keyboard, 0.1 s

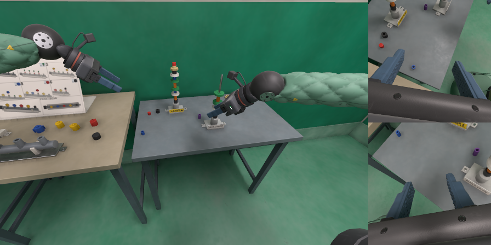R 122 333 476, -58 70 40, 56 0 83, 54. L -255 230 508, 65 71 28, 39 0 -92, 80. Camera 546, 0 64 77, 100 0 0

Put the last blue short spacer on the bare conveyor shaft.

R> a22 f6 s3 q1 x3
